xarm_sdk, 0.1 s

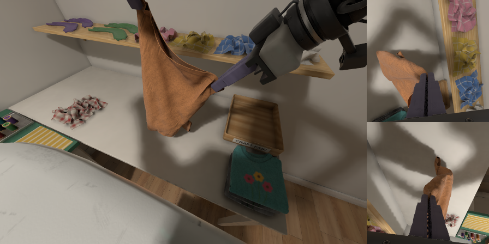R 436 64 1103, 21 57 -79, -98 14 -17, 3. L 413 255 1258, 55 2 -83, 83 -1 55, 2. Base. Head 24 49. Camera 141 32 1281, 60 26 -76, 41 -91 0
right.set_servo_cartesian([435.5, 63.5, 1102.8, -168.2, 35.9, -90.9])
right.set_gripper_position(18)
left.set_servo_cartesian([412.8, 254.9, 1258.1, 146.5, -1.0, 90.1])
left.set_gripper_position(14)
base.move(0.0, 0.0, 0.0)
head.move(24.0, 49.3)

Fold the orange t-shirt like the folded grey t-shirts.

right.set_servo_cartesian([436.9, 55.0, 1117.0, -164.3, 32.4, -88.3])
right.set_gripper_position(4)
left.set_servo_cartesian([414.7, 257.8, 1255.1, 147.1, -6.4, 82.5])
left.set_gripper_position(0)
